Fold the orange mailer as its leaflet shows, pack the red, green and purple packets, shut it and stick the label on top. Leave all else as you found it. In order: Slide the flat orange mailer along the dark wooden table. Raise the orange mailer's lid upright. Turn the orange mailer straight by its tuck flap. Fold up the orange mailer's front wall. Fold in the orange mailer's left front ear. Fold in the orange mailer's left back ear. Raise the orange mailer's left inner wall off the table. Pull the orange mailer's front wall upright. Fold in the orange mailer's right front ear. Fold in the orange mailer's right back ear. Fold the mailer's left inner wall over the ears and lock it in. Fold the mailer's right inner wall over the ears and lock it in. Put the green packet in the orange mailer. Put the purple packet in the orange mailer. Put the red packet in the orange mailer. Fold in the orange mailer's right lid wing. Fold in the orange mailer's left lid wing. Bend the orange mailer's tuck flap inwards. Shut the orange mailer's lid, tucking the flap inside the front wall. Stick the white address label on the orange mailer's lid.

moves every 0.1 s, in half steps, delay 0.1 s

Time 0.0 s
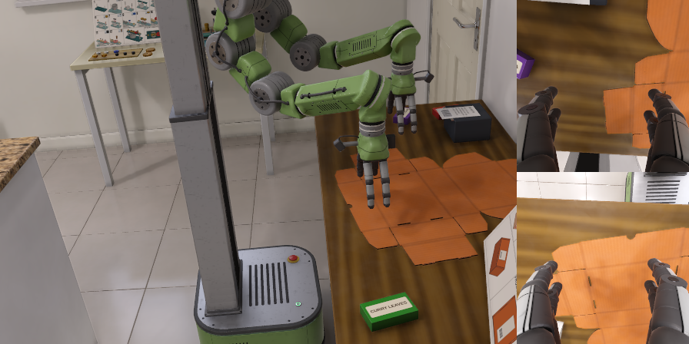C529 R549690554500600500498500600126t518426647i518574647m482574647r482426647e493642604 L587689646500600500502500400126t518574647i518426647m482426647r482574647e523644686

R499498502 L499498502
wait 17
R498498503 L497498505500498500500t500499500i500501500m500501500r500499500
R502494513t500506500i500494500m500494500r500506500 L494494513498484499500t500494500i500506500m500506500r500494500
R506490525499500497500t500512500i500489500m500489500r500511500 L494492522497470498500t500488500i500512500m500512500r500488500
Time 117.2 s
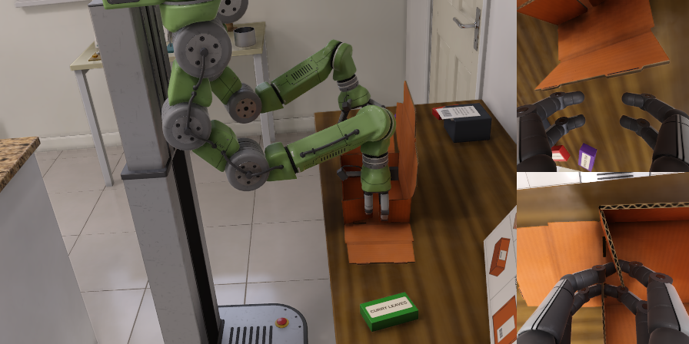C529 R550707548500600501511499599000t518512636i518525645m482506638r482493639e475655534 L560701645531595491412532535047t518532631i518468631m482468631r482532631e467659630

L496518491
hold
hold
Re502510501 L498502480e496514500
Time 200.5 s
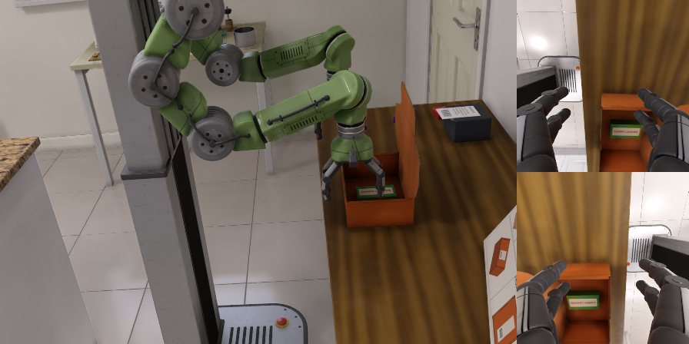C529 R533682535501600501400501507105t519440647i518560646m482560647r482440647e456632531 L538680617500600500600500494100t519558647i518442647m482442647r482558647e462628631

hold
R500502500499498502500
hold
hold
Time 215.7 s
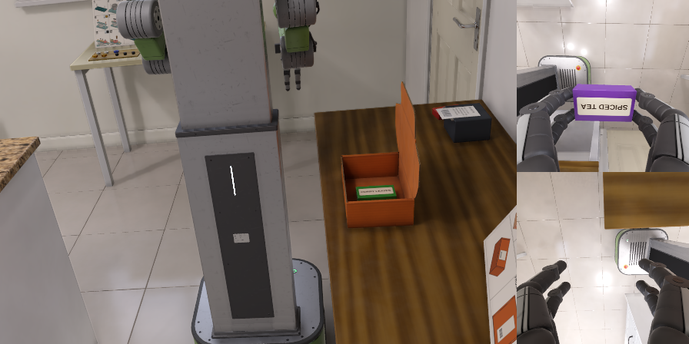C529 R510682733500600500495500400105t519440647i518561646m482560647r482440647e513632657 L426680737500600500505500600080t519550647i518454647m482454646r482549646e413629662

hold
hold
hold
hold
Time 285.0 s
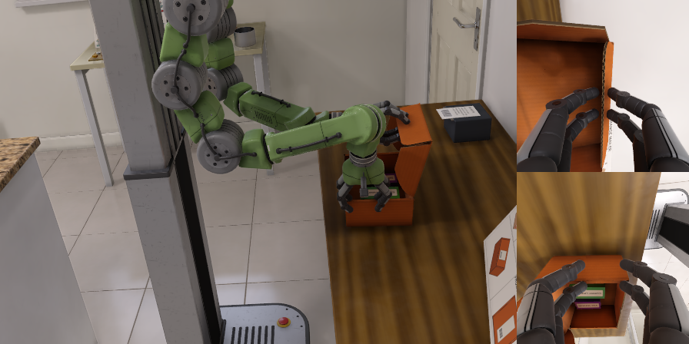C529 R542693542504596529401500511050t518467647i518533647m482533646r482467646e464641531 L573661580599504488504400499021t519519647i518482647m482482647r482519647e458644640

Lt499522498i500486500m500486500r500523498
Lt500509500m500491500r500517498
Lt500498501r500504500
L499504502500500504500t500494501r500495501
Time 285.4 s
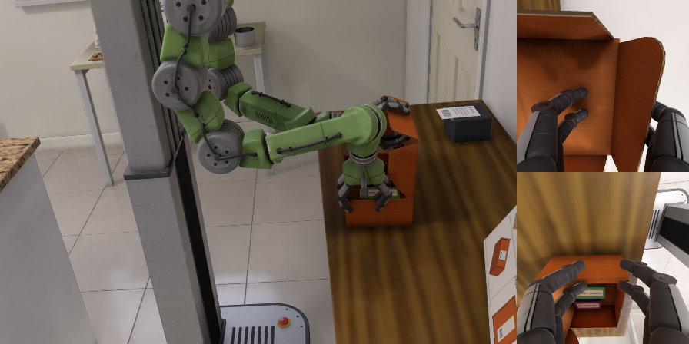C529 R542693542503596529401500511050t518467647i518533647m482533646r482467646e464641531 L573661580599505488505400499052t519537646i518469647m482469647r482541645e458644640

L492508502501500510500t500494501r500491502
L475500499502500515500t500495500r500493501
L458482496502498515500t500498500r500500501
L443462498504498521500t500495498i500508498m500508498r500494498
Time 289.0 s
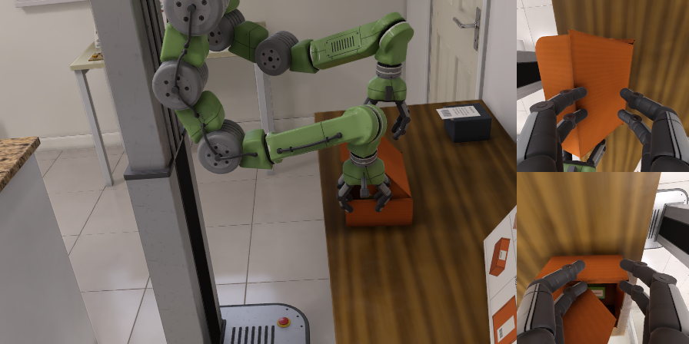C529 R542693542503595530401500511050t518467647i518533647m482533647r482467646e464641531 L560665580491600501599509489047t519532647i518469647m482469646r482532647e500619614

L449516506499500495500i500498500
L428520510498500487500i500497500m500498500
Rm500490500 L425518511499500483500m500497500
Rr500501501 L431518509497502477500i500499500
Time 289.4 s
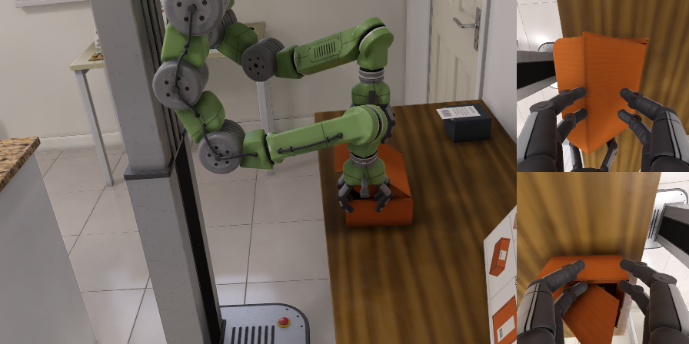C529 R542693542503595530401500511050t518467647i518533647m482533647r482467646e464641531 L548668581499600501599501489049t519532647i518467647m482467647r482532647e485625620

L444518508498502473500i500501500m500499500
L464520506497500467500
Rr500502501 L482522503495500466500m500501500
L495522501496500465500
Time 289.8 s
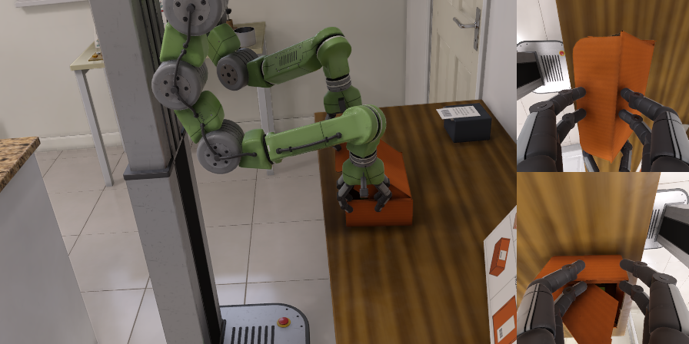C529 R542693542503595530401500511050t518467647i518533647m482533647r482466646e464641531 L540672582522598498597478489049t519533647i518467647m482467647r482533647e469633629

Rm500491500 L500524500496500465500
L507526500496500465500t500499500m500501500r500498499
L513530498496500465500
Rm500492500r500503501 L519538500496500465500t500499500m500502500
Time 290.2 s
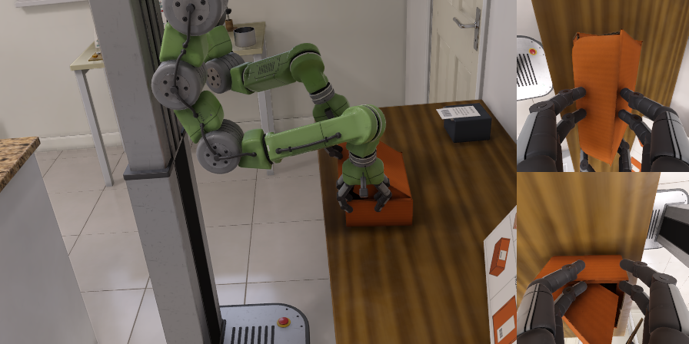C529 R542693542504596529401500511050t518467647i518533647m482532646r482466647e464641531 L541676582545589496588454490049t519532647i518467647m482467647r482532646e460637638

L523546500496500465500
L514546499495500469500
L498544499497502477500i500501500
L493532500498502487500r500500501
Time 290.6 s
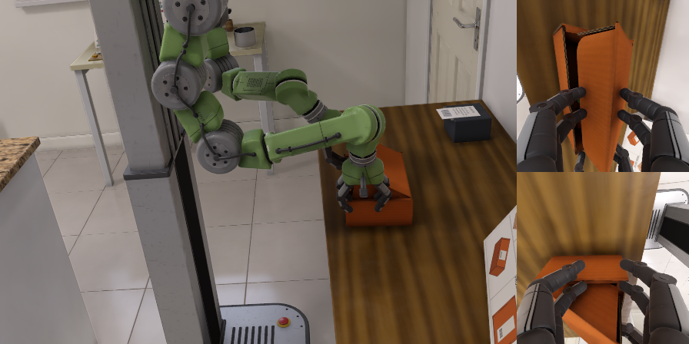C529 R542693542504596529401501511050t518467647i518533647m482533646r482466647e464641531 L543684582563577493577437491048t519532647i518468647m482468647r482532646e456638646

hold
Lr500500501
Lm500502499
Rm500493500r500504500 Lr500499500
L502502501501500510500
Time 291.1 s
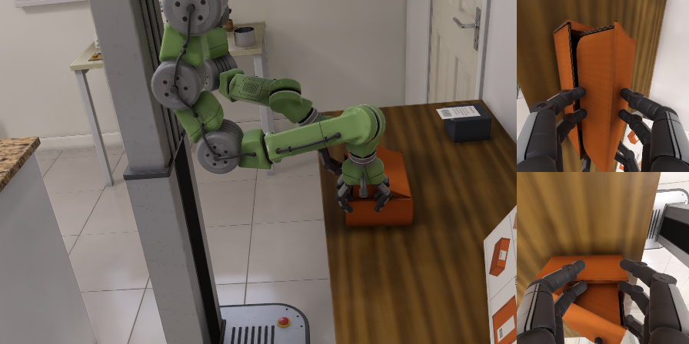C529 R542693542504596529401501511050t518467647i518533647m482533646r482466647e464641531 L542686582565576493575435491049t519532647i518467647m482468646r482533647e455638647

L499500502503498525500
Rm500493501 L497500501504498535500i500502499
L495500501504500540500m500502500r500498499
L490506501504500540500m500500501r500497499
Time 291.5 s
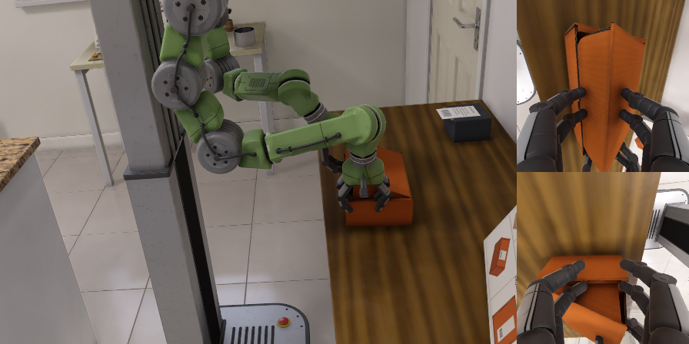C529 R542693542504596529401500511050t518467647i518533647m482533646r482467646e464641531 L540685582548588495587452490049t519534647i518469646m482469646r482534647e458638641

L487514502505500541500i500499500
L487518502507500539500r500496499
L487518502505500538500
L489520503505500538500t500498500
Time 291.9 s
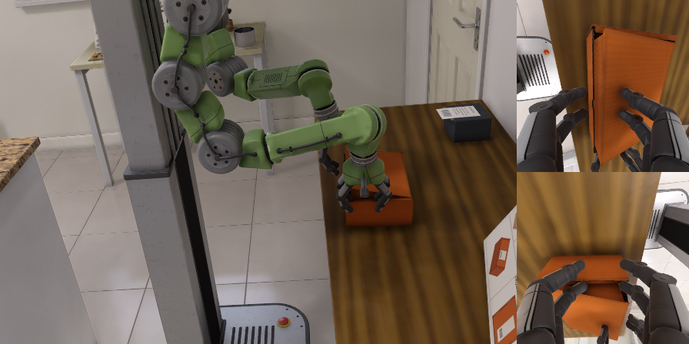C529 R542693542503596529401500511050t518467647i518533647m482533646r482467646e464641531 L537688582523597498597477489048t519532647i518468646m482468647r482535646e465638633

L486524503505500541500
L486534503504500535500r500492501
Rr500504501 L486544503504500528500r500490501
L486548503504502521500t500494500r500488501
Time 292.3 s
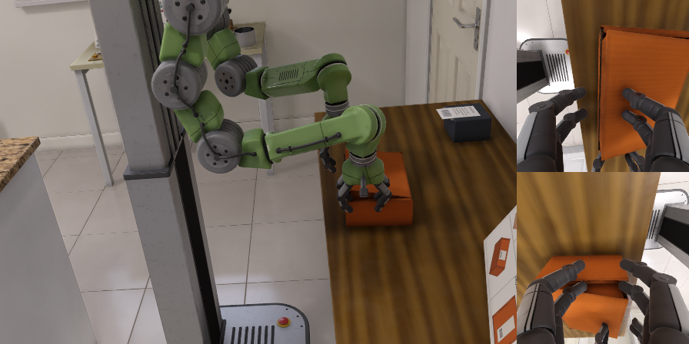C529 R542693542504596529401500511050t518467647i518533647m482532646r482467647e464641531 L536687582508600499599492490051t519536646i518468646m482468647r482538646e471636628

Rm500494501 Lr500487501
L485550505t499493500r500486501
Rm500495501 Lt499492500r500485501
Lr500484501
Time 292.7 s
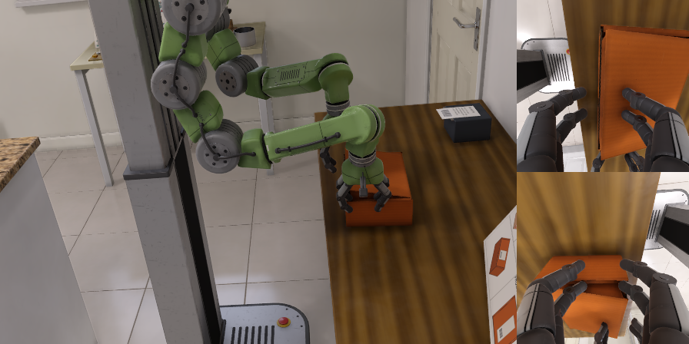C529 R542693542504596529401501511050t518467647i518533647m482532646r482467647e464641531 L537687582508600499599492490050t519535646i518468646m482468647r482537645e471636628

L488540504503502511500t499492500r500484501
Rm500496501r500504500 L491530504503502499500t499492500r500483501
L495520504502502489500t499492500r500483501
L501510503500502481500t499493500r500483501
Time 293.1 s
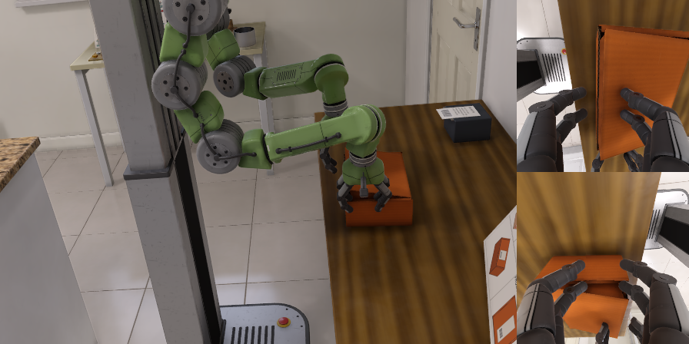C529 R542693542504596529401500511050t518467647i518533647m482533646r482468647e464641531 L537687582516599498598484489046t518530647i518468646m482468647r482535647e468637630

L506502501499500478500r500483500
L511496502498500476500t500499500r500484498
L513492501498500473500t500504500
L516490500497500470500t501506500r500496498
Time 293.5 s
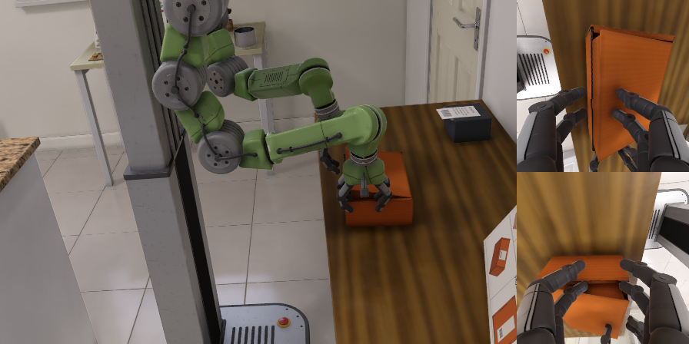C529 R542693542503596529401500511050t518467647i518533647m482533646r482468647e464641531 L539686582534594497594466490043t518527647i518468646m482468647r482519647e462638636

L513492498497500477500r500509500
Rr500502500 Lr500513500
hold
Lr500507500
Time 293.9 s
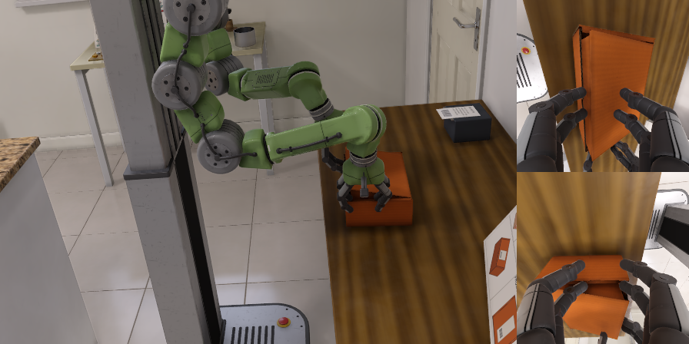C529 R542693542503596529401500511050t518467647i518533647m482533646r482468646e464641531 L541685582543590496590457490048t519532647i518468646m482468647r482527647e460638638

Lt500499500i500500501m500502500r500499500
Rr500502501 L493498500499500497500t500493500i500506501m500507500r500492500
L480492497499500495500t500488500i500512500m500513500r500488500
L473492495500500493500t500488500i500512500m500513500r500488500
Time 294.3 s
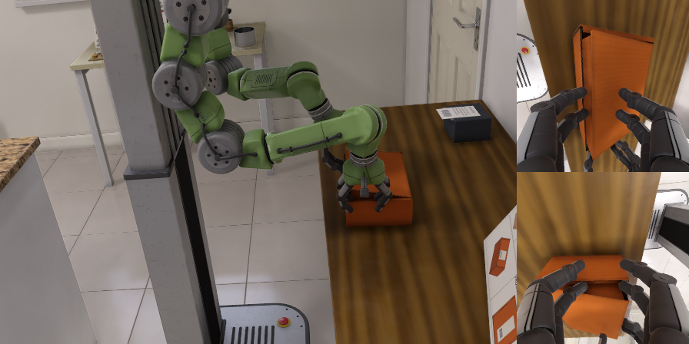C529 R542693542503596529401500511050t518467647i518533647m482533646r482467646e464641531 L539684582544590495589456490041t519528647i518470647m482472647r482526647e459638639

L471494494500500493500t500488500i500513500m500512500r500490500
L474498493500500493500t500495500i500505500m500506500r500495500
L477502491498502492500t500496500i500506500m500504500r500496500
Rr500501501 L478510489500502493500t500496499i500506498m500507498r500494498
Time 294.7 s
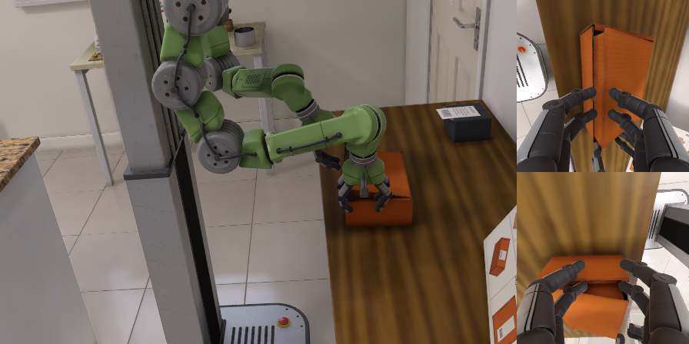C529 R542693542504596529401500511050t518467647i518533647m482533646r482468646e464641531 L533683580550587495586450490016t519515647i518483647m482485647r482515647e457637645

L478516486499500495500t500499500i500501500m500501500r500499500
L480520483499500495500i500501500
Rm500496501 L484524483499500495500
L491526485499500495500m500499500
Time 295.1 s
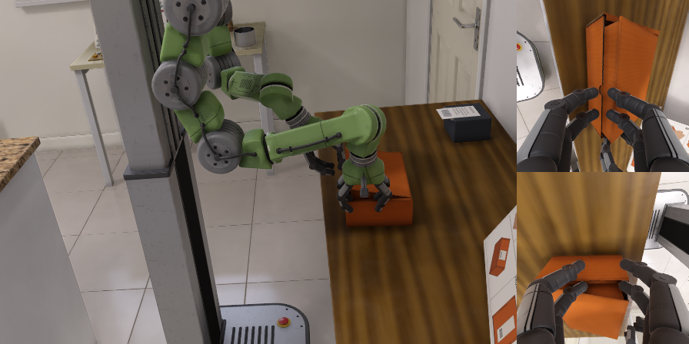C529 R542693542504596529401500511050t518467647i518533647m482533646r482467647e464641531 L528687577554584494584446490012t519514647i518486647m482486647r482514646e459638648

L498524485499500495500
L503526488
L506524487
Rr500500501 L505520491500500500500
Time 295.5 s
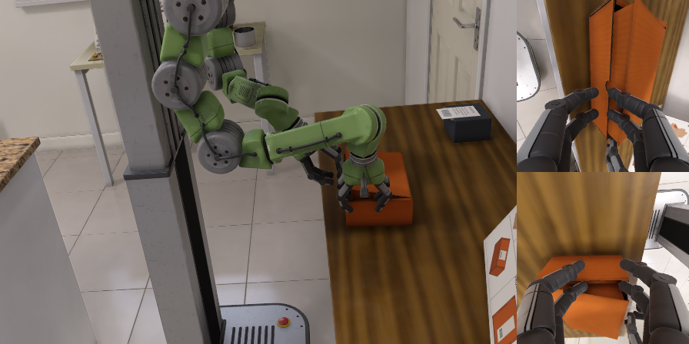C529 R542693542504596529401500511050t518467647i518533647m482533646r482467647e464641531 L528692574556583494582444490012t519514647i518486647m482486647r482514647e460639647

L506512494
L511504497
L514500499
L512500500
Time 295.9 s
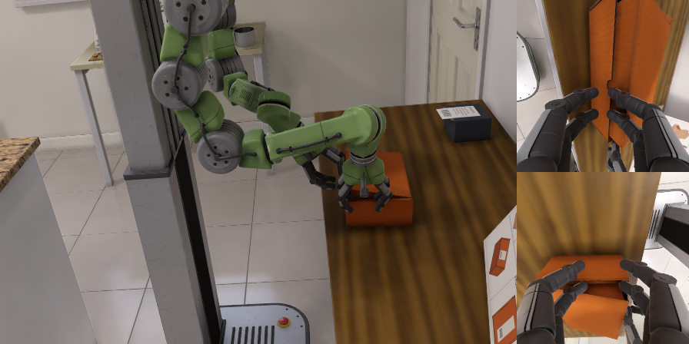C529 R542693542504596529401500511050t518467647i518533647m482533646r482467647e464641531 L529693573556583494582443491012t519514647i518486647m482486647r482512646e460640646

hold
L506502501500500500500
Lr500503501
Lr500504501
L504500500r500505502
Rm500497502 L507498500
Rr500500501 L509490501r500505502
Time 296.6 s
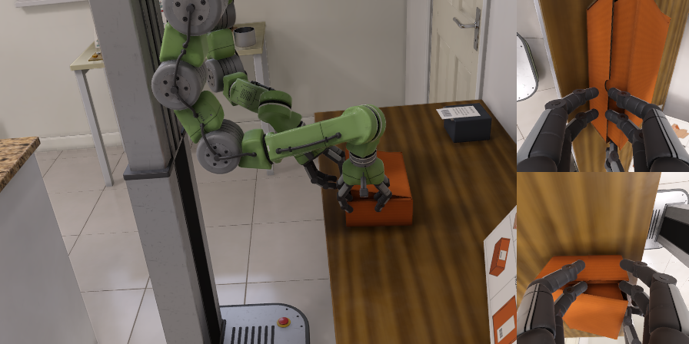C529 R542693542504596529401501511050t518467647i518533647m482533646r482467647e464641531 L530692573557582494582443490012t519514647i518486647m482486647r482512646e460640646

L510482499r500506502
L510478499
L512476500r500506501
L514472499
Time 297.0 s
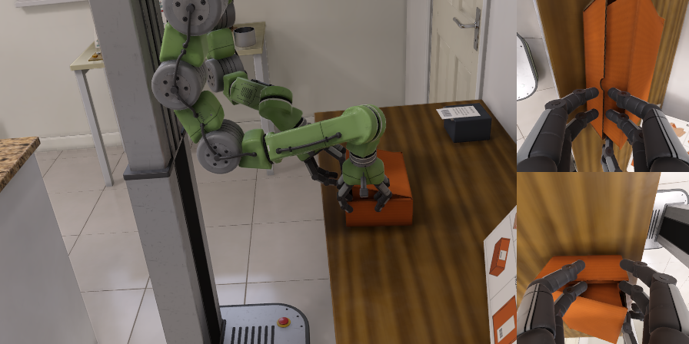C529 R542693542504596529401500511050t518467647i518533647m482532647r482467647e464641531 L531689573556582494582443490012t519514647i518486647m482486647r482513647e460639645

Rm500498501 L514468499
L514468499r500505501
L514468499
L514476499
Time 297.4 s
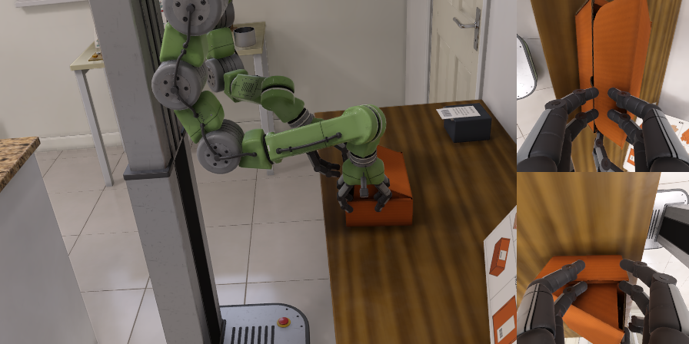C529 R542693542504596529401500511050t518467647i518533647m482533646r482467647e464641531 L533682573556582494582443490012t519514646i518486647m482486647r482515647e461638643

Lr500503501
hold
Rr500499500 L504502500
Rm500499501
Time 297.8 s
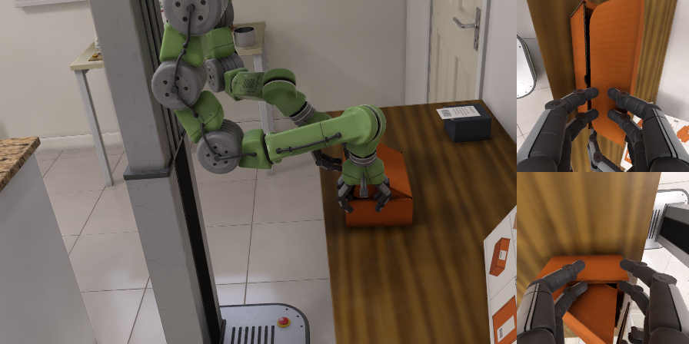C529 R542693542504596529401500511050t518467647i518533647m482533646r482467647e464641531 L534680573556582494582443490011t519513646i518486647m482486647r482515647e461638643

Rm500499502 L492502502500500504500r500502501
Rm500499502 L476500504501500510500
L462500505502500515500
Rr500500501 L458500503503500518500
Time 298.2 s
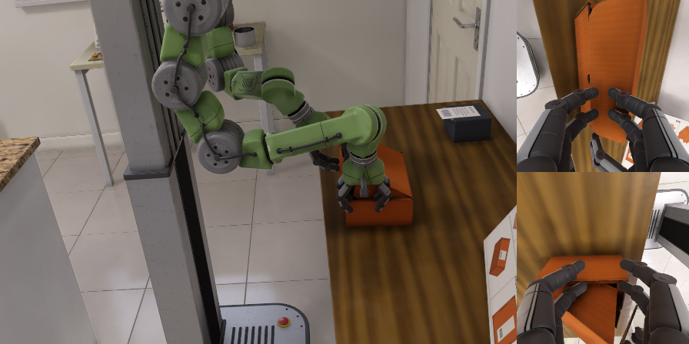C529 R542693542503596529401500511050t518467647i518533647m482533646r482467646e464641531 L530679573553585494584447490012t519514647i518486647m482486647r482516647e461638644

Rm500499502 L457504497502500520500r500499500
L456510494502500520500r500498500
Rr500499502 L470510496502500515500r500498499
L487504499r500498499
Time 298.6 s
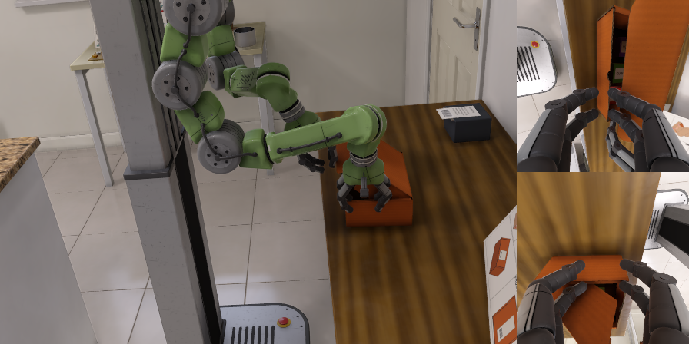C529 R542693542503596529401500511050t518467647i518533647m482533646r482467646e464641531 L520681573542591495590458490012t519514647i518486647m482486647r482516647e462637644

hold
Rm500499502
L504502500
L519510495499500495500
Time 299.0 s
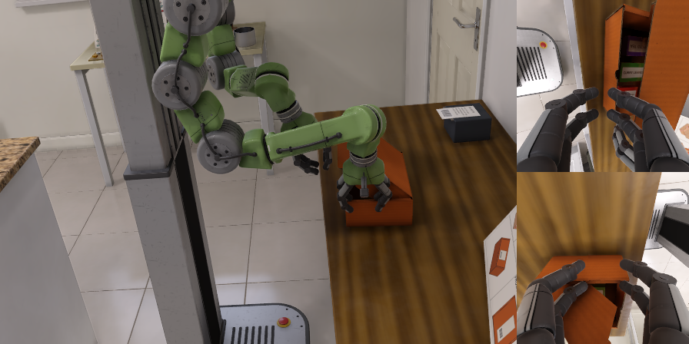C529 R542693542504596529401500511050t518467647i518533647m482533646r482468647e464641531 L519681573540591496591460489012t519514647i518486647m482486647r482514646e462637643

L541518487497500489500
Rr500498501 L554522481498500487500
L559520477498500487500
L559518477498500487500
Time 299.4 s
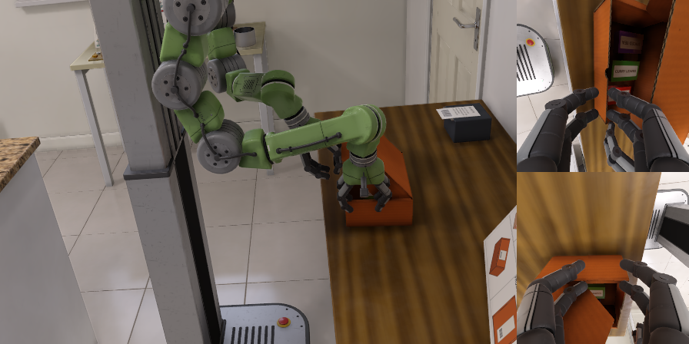C529 R542693542504596529401500511050t518467647i518533647m482533647r482467647e464641531 L529685569547588495587452490012t519514647i518486647m482486647r482514646e463639639

L559514477498500492500
Rr500498501 L559512477499500495500
L556512478
L551516482
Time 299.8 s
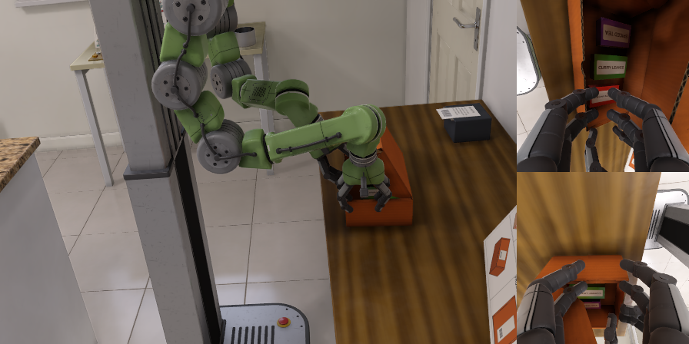C529 R542693542504596529401500511050t518467647i518533647m482533647r482467647e464641531 L540687564552586495585448490012t519514647i518486647m482486647r482514646e467640632

Rr500497501 L549522485501500503500
Rm500500502 L544526489
L541528490500500504500
L535530493500500504500
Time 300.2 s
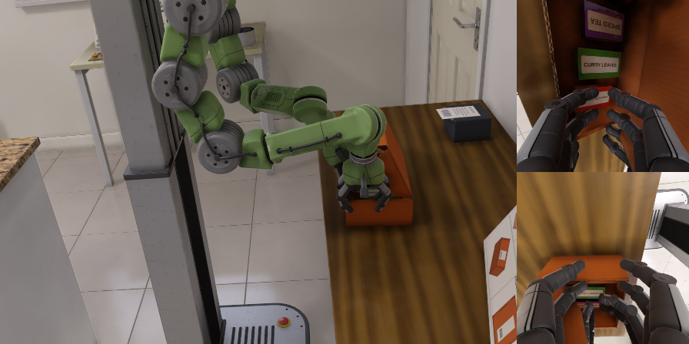C529 R542693542503596529401500511050t518467647i518533647m482533647r482467647e464641531 L549692562550586495586450490012t519514647i518486647m482486647r482514646e471641626

L530530493500500504500
L526528495500500504500
L521528496500500507500
L514522499
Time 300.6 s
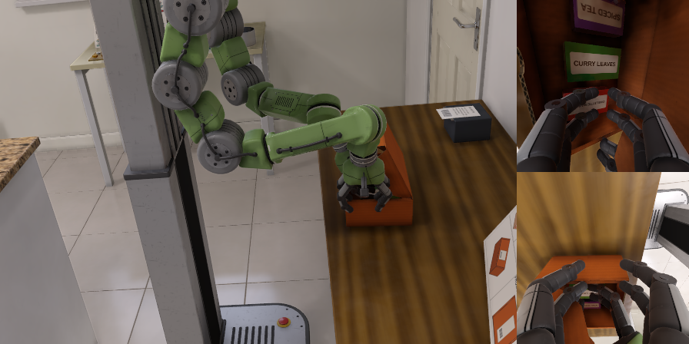C529 R542693542503596529401500511050t518467647i518533647m482533647r482467647e464641531 L554698561547588495588453490012t519514647i518486647m482486647r482514646e475641622

hold
L504504500
hold
Rr500496501
L502508501
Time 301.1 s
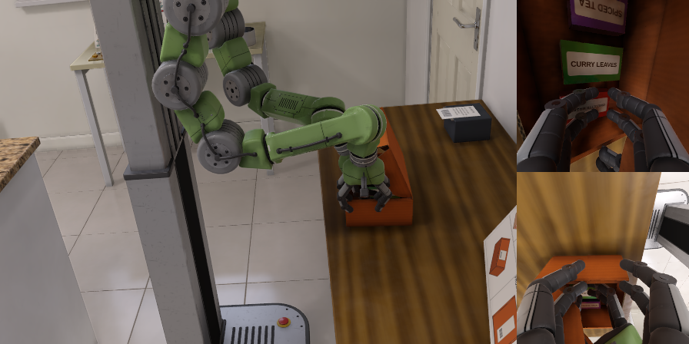C529 R542693542503596529401500511050t518467647i518533647m482533647r482467647e464641531 L555699560547588495588453490012t519514647i518486647m482486647r482514646e476641622

L501516498
Rm500501502 L501520498
L503518499
L503514502
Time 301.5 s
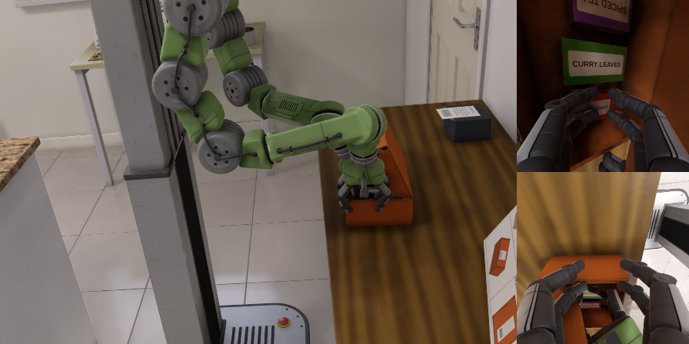C529 R542693542503596529401500511050t518467647i518533647m482533647r482467646e464641531 L555702560547588495588453490012t519514647i518486647m482486647r482514646e476642621

L503508507
L503504511
L504502516
L504502521
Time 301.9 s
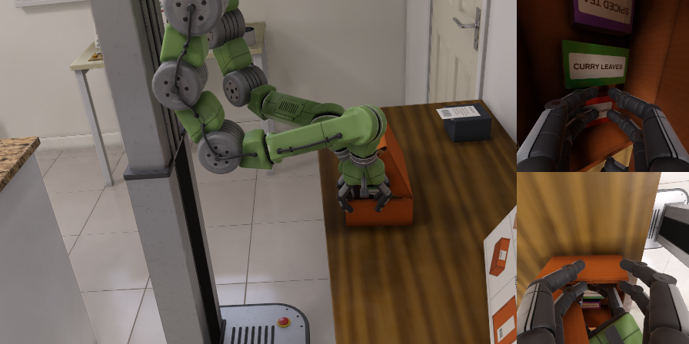C529 R542693542503595530401500511050t518467647i518533647m482533647r482467646e464641531 L555703562547588496588453490012t519514647i518486647m482487647r482514646e475642622

L506502525
Rm500502501 L505502519
hold
Lm500499500
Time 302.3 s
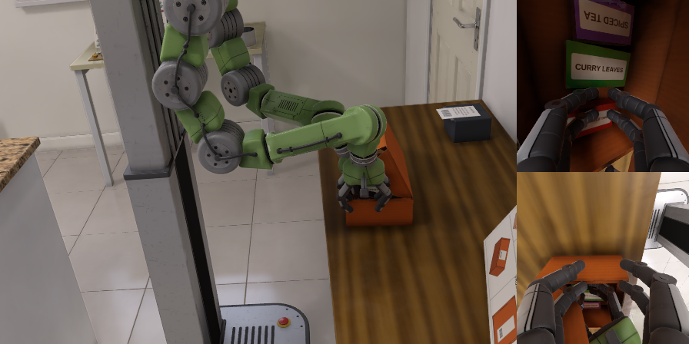C529 R542693542504595529401500511050t518467647i518533647m482533646r482467646e464641531 L555703565547588496588453490012t519514647i518486647m482487646r482514646e474642624

R497520501
hold
Rr500495502 L503498495
Rm500501502 L501494487
L501494479
L501500479
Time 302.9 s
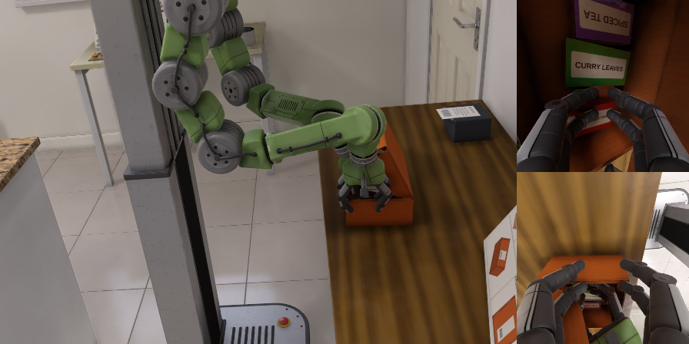C529 R542693542504596529401501511050t518467647i518533647m482533646r482468646e464641531 L555702564547588495588453490012t519514647i518486647m482486646r482514646e474642623

L502506485
L502512492502500501500
L503512499
Rm500502503 L502508504
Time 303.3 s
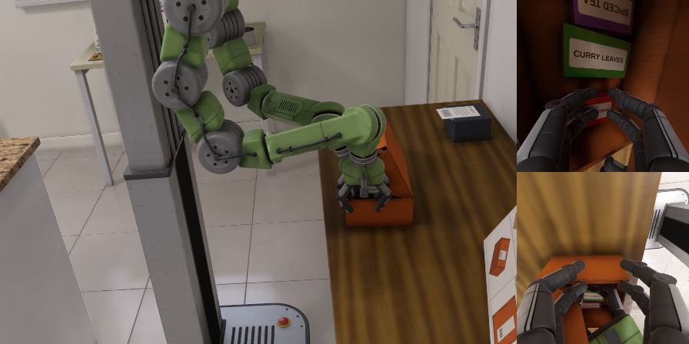C529 R542693542504596529401501511050t518467647i518533647m482533646r482467646e464641531 L555703561547588494588453490012t519514647i518486647m482487646r482514646e475642622

L502506508
L503506514
Rr500495501 L505506522m500498501
L505504526m500497502
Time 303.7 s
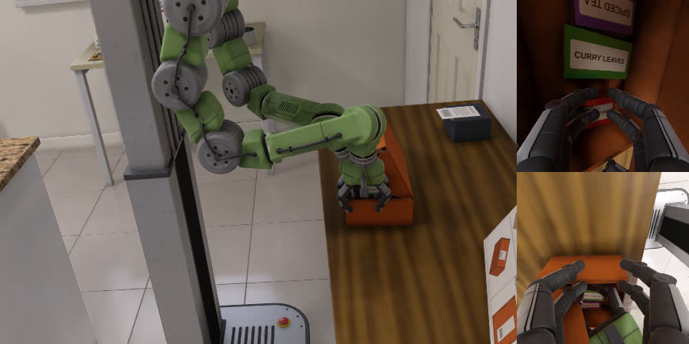C529 R542693542504595530401500511050t518467647i518533647m482532647r482467647e464641531 L555703562547588495588453490012t519514647i518486647m482488646r482514646e475642623

Rm500503502 L504504521
Lm500496502
L503506507
Lm500495502
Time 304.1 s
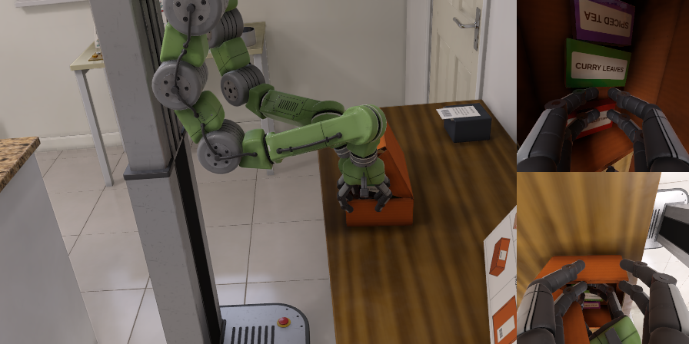C529 R542693542503595530401500511050t518467647i518533647m482532647r482467647e464641531 L555703565547588495588453490012t519514647i518486647m482488646r482514646e474642624

Rm500504502 L502506504
Lm500494502
L503502499
L501494491m500493502
Rm500504501 L499492483
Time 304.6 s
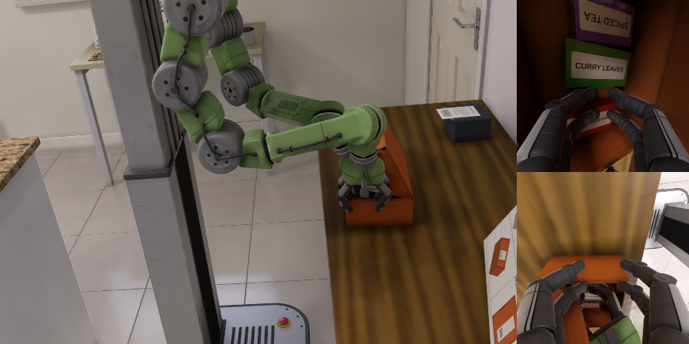C529 R542693542503596529401500511050t518467647i518533647m482533647r482467647e464641531 L555703565547588495588453490012t519514647i518486647m482486647r482514646e474642624

L499498478
L502508482m500501499
Rm500504502 L504518490m500503499
L504522498m500503499
